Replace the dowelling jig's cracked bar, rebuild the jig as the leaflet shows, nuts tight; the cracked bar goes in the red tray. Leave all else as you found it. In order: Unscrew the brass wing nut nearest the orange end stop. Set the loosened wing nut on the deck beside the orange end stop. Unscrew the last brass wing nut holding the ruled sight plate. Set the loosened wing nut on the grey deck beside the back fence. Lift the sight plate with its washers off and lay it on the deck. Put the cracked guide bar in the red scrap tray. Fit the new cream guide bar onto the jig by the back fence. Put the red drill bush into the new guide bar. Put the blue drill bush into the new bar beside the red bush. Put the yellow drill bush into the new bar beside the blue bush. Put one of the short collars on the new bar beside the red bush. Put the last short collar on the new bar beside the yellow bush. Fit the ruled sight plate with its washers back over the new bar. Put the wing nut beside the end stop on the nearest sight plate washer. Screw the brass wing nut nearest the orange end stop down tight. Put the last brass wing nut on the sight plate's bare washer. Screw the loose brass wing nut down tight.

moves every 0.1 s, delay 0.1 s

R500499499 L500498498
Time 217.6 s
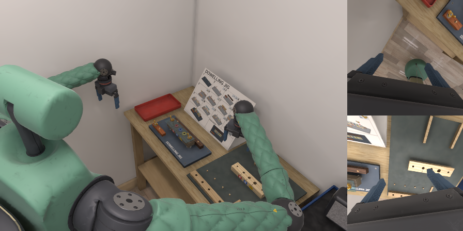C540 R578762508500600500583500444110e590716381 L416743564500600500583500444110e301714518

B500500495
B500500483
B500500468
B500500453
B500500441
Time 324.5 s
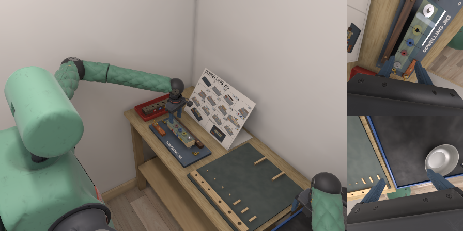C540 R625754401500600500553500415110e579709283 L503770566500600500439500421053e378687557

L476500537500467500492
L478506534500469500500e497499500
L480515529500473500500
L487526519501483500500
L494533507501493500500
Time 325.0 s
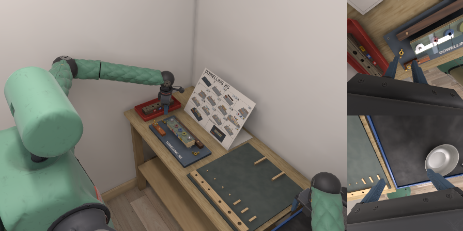C540 R625754402500600500553500415110e579710283 L490775586500600500495500400035e370686557

L499532500
L500525499
L500513498
hold
hold
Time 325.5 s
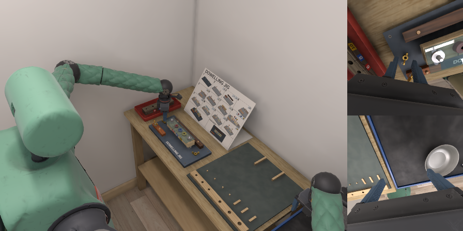C540 R625754402500600500553500415110e579710283 L489788587500600500499500400035e373691556

hold
L499507499500502500495
L499516499500504500494
L499518498500504500500
L499512499
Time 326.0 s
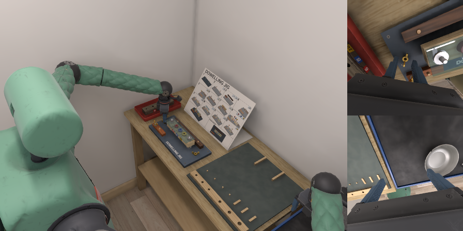C540 R625754402500600500553500415110e579710283 L489792587500600500496500400029e373692556

L499506499500501500500
hold
hold
L500498498500500500479
hold
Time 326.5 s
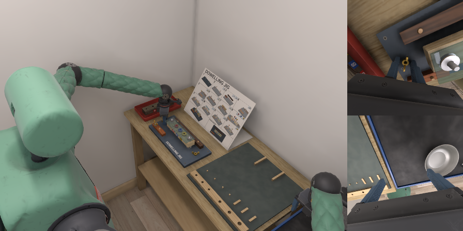C540 R625754402500600500553500415110e579709283 L489796587500600500493500400029e374694556

hold
hold
hold
hold
L499485499
L499471499e502491502
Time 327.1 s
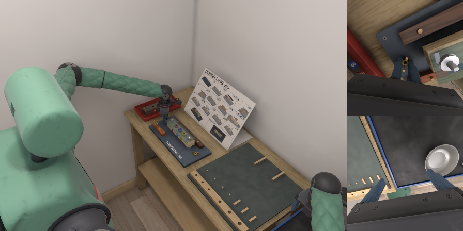C540 R625754402500600500553500415110e579710283 L489794587500600500493500400016e374693556

L500460499e500488502
L501456498e500488502
L503457494
L508462488
L518475476
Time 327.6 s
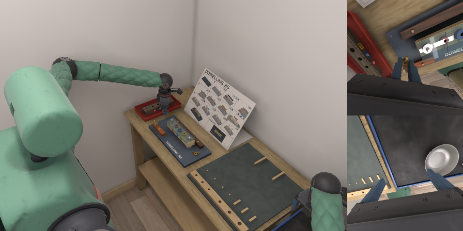C540 R625754401500600500553500415110e579709283 L490775585500600500493500400016e370687556

L526487467
L523502470
L514512482
L504510492
hold
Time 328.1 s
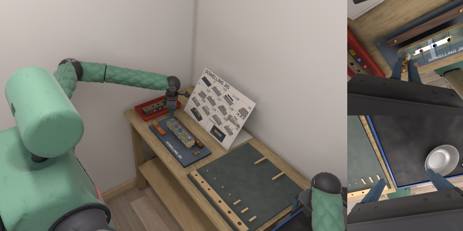C540 R625754402500600500553500415110e579709284 L500775574500600500493500400016e376688557

hold
L499498499
hold
L500500499
L500501499
